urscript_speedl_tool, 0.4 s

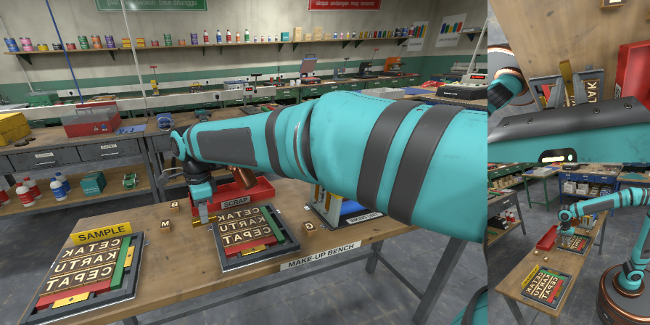R -135 401 498, 0 100 -1, -37 0 93, 17. Camera 498, -2 43 90, 100 5 0

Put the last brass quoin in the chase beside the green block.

speedl(in_tool([-0.184, -0.045, -0.005, 0.23, -0.02, -1.59]), a=5)
rq_move(233)
